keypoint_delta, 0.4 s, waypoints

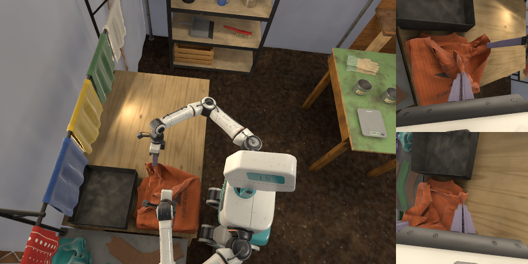R -158 1368 501, -10 91 -39, 6 40 91, 2. L -80 1319 310, -3 89 46, 6 -46 89, 4. Base. Camera 2304, 5 89 45, 100 -6 0

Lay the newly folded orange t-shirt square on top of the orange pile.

R496491467503509517502504510 L503500495500500499500496507
